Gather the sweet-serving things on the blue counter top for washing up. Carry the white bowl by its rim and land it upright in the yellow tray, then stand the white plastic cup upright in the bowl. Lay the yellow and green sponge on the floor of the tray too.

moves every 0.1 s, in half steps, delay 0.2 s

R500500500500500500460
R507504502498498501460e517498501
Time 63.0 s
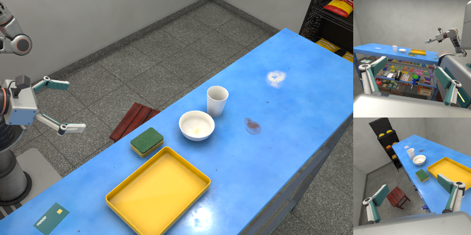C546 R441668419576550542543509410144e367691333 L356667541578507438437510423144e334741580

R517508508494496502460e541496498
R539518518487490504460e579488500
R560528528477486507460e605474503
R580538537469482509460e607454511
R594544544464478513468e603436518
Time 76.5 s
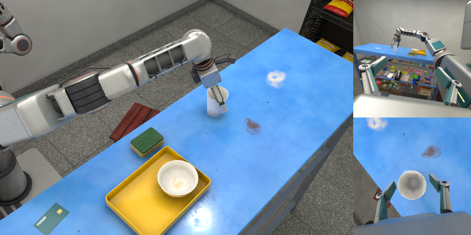C546 R548707472538592510526500404106e453654418 L356667541578507438437510423144e334741580

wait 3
R500502500500500500464
R502504499
hold
hold
R500500500
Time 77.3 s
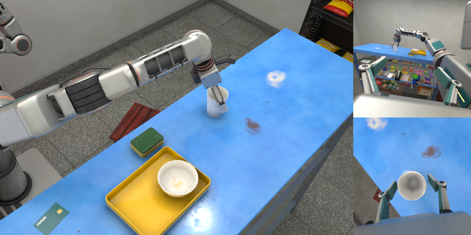C546 R548708472538592510526500404085e453654418 L356667541578507438437510423144e334741580

R500498500
R500490500
R500476500
R500452500
R497428497
R492412486
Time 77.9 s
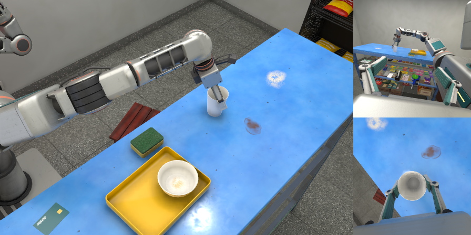C546 R548707472538592510527500404070e453654419 L356667541578507438437510423144e334741580

R485408471
R483424463e483476484
R483448461
R488474472
hold
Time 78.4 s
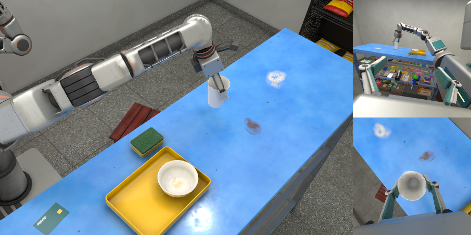C546 R547692468538592511527500404070e450649420 L356667541578507438437510423144e334741580

hold
hold
hold
R496500485
R489498470500504500500
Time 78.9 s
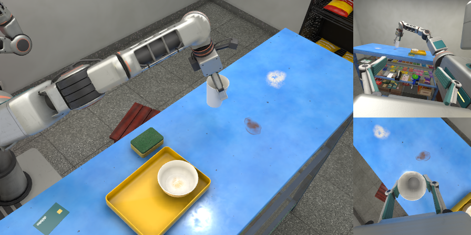C546 R545688465538592511527500404070e449648417 L356667541578507438437510423144e334741580

R476494440500510500500
R463492417500514500500
R452492393500518500500
R443492377500522500500e456494377
R441492367501524502500
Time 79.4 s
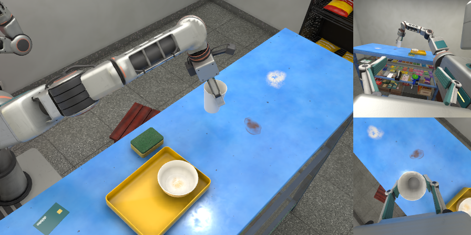C546 R542687456539592508522500402070e446646409 L356667541578507438437510423144e334741580

R440492363501526502500
R439492362499526502500
R437492362499526502500
R437490362499526502500
R437492360499526502500
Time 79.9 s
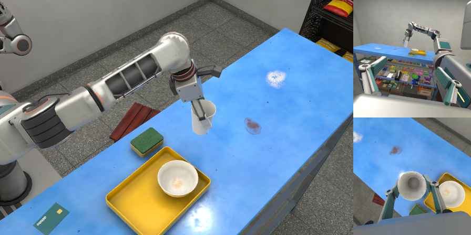C546 R531686430540591503506501400070e437646385 L356667541578507438437510423144e334741580

R438498360499526502500
R440510365499526502500
R447532382499524502500e445532426
R458554404499522502500e456540436
R473572437497518503500e475544451
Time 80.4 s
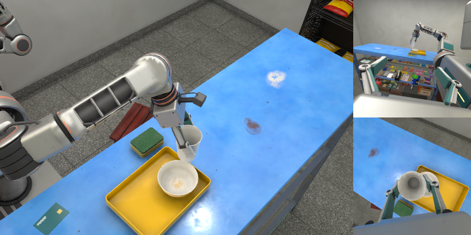C546 R519685404540591497489501401070e424649367 L356667541578507438437510423144e334741580

R486580465
R494576485498508501500
R499566496498504501500
R499550498
R500536500
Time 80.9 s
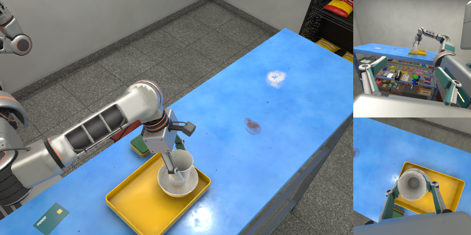C546 R515699394539592492480500402070e419657357 L356667541578507438437510423144e334741580

R500522500
R500512500500500500524
hold
hold
hold
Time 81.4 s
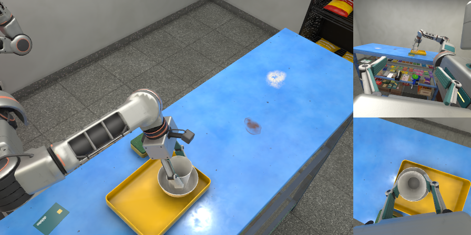C546 R515705394539592492479500402073e419661355 L356667541578507438437510423144e334741580

hold
hold
R494486500
R485468504501502502500
R469436509501506502500
R454416522501514502529
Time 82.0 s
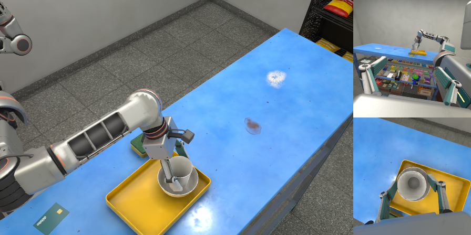C546 R514704394539592492480500402094e419661355 L356667541578507438437510423144e334741580

R437424549501524504500
R425448580504536505500
R422488606504542507500e512454542
R424520620504546507500e530468545
R428544625504548507500
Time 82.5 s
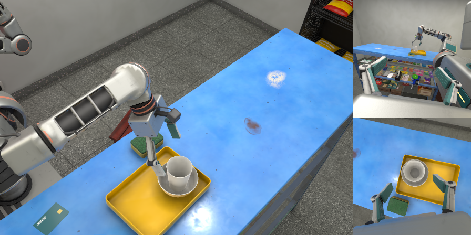C546 R504691401536592487466500406123e415651359 L356667541578507438437510423144e334741580

R432554624504548507500
R436556618504546507500
R442552608504542505500
R454544586504532505500
R466532562503522503500
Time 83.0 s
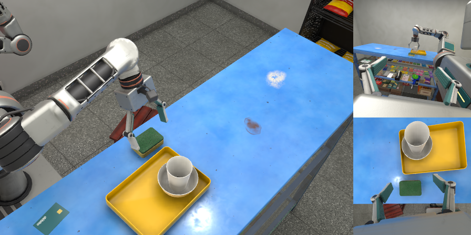C546 R490699425527594479438500421123e422645369 L356667541578507438437510423144e334741580

R480520537
R489510518502506501500
R496504507
hold
hold
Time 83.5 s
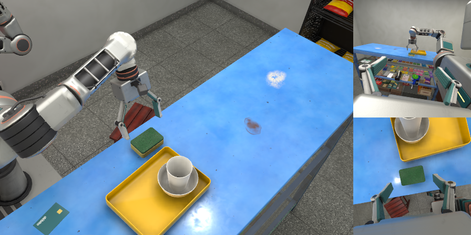C546 R485704435522595477429499430123e428643377 L356667541578507438437510423144e334741580

hold
R503514497
R507528494502500499500
R511550488
R516564485
R516568485e524546481
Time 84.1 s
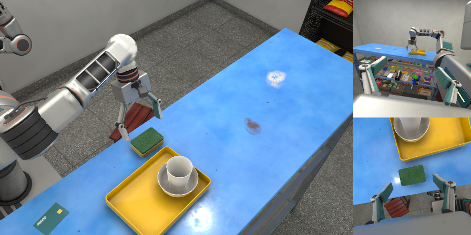C546 R485707435522595477429500430123e429644377 L356667541578507438437510423144e334741580

R515562485
R512546490
R507530494
R503516497
hold
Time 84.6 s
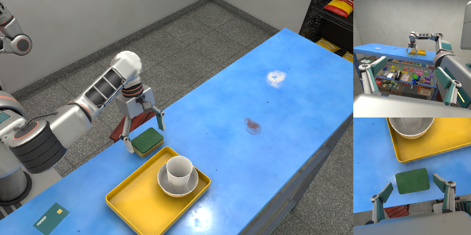C546 R488718432522595478429500430123e433652373 L356667541578507438437510423144e334741580

hold
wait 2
R500502500500500500460
R500504500
hold
hold
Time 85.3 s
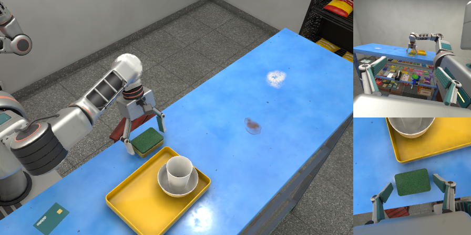C546 R488719432522595478429500430123e433653373 L356667541578507438437510423144e334741580

hold
R500500500
R502494499
R499482498
R499462498
R498442494
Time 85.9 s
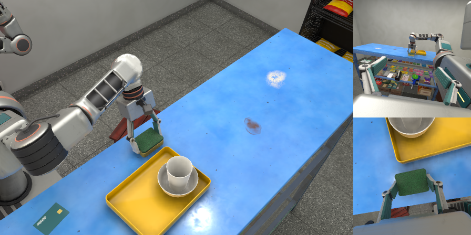C546 R488720432522595478429500430084e433653373 L356667541578507438437510423144e334741580

R498432480
R498430465
R498446457
R497462459
R497480474
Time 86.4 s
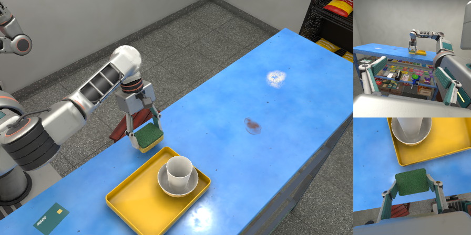C546 R488710429523595478429501430084e429648372 L356667541578507438437510423144e334741580

R498492486498502501500
hold
hold
hold
R494498487498496501500
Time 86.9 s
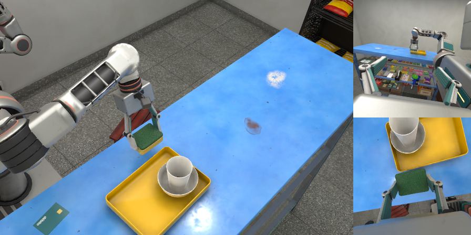C546 R488705424522595478429500430084e425647370 L356667541578507438437510423144e334741580

R488496472500490500500
R478494444500480500500
R468492420500470500500
R465490394500460500500
R468490376498454501500
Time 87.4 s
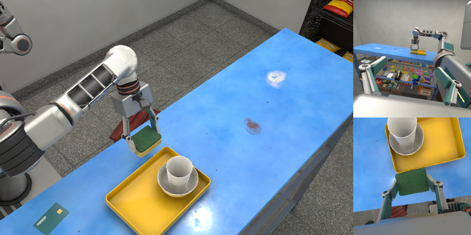C546 R486705421523595478431500427084e422648367 L356667541578507438437510423144e334741580

R481490364498450501500
R499494361498448501500
R514508369498452501500e417542445
R521526386498456501500
R518548418498466501500
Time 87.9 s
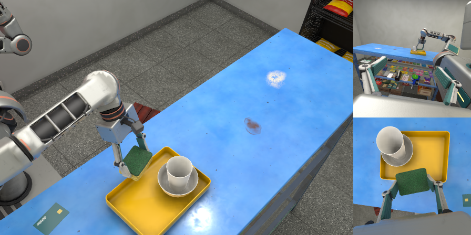C546 R482703398529595486456500410084e402654350 L356667541578507438437510423144e334741580

R512564449498476499500
R505568476
R504562491
R501550498
R500536500
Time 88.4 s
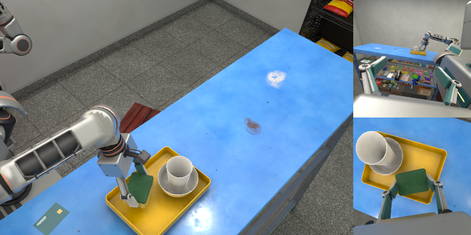C546 R485711382531595493478500403084e394663343 L356667541578507438437510423144e334741580

R500522500
R500512500500500500518
hold
hold
hold
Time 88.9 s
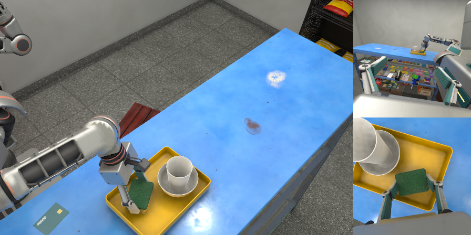C546 R485718382532594492478500402084e393665342 L356667541578507438437510423144e334741580

hold
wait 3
R496486501
R490470501
R480440504
R473412506e480468510
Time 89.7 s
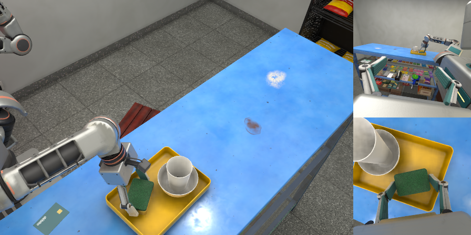C546 R485718382532595493478500402102e393665342 L356667541578507438437510423144e334741580

R469386507
R469372509501500502540
R473372508500500500540e492454523
R479382508501498502540e502464520
R485408506500498500540e510482514
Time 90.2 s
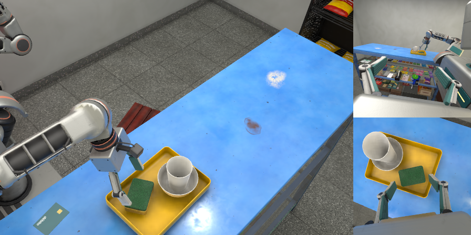C546 R480702383532594492478500402102e390658344 L356667541578507438437510423144e334741580

R493434504e513490509
R497462503e511498503
Re509500502
hold
R500498500
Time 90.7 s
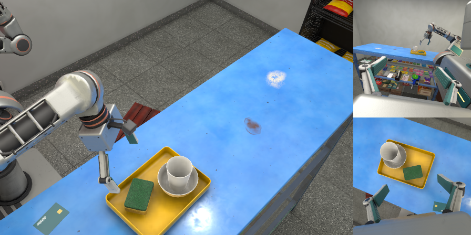C546 R477684384532595493479500402144e391654347 L356667541578507438437510423144e334741580

hold
hold
hold
hold
hold
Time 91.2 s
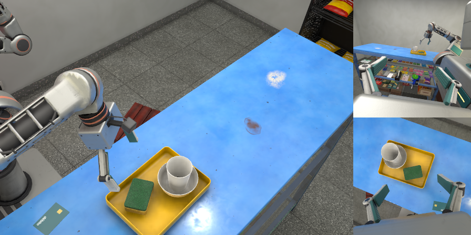C546 R477683384532595493479499402144e391654347 L356667541578507438437510423144e334741580

hold
hold
hold
hold
hold
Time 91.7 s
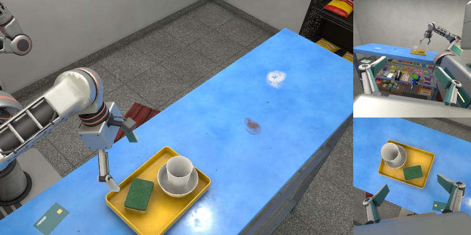C546 R477683384532595493479499402144e391654347 L356667541578507438437510423144e334741580

done
